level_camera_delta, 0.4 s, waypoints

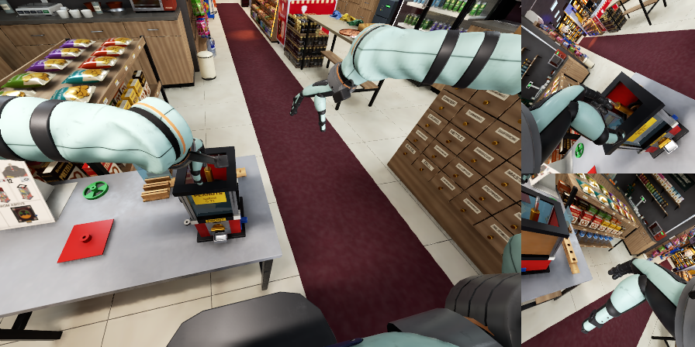R 127 286 438, 0 100 0, -66 0 75, 81, tips 13 -10 103, 18 89 104, 3 90 105. L -130 324 285, -1 100 0, 13 0 -99, 40, tips 12 -13 104, 17 -65 105, 3 -65 105. Base. Head -12 45. Camera 667, 1 76 66, 100 -1 0

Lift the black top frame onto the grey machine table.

R499500500t500500500 L500520500500500500495t500496500i500502500m500500500 B500499500 E501500
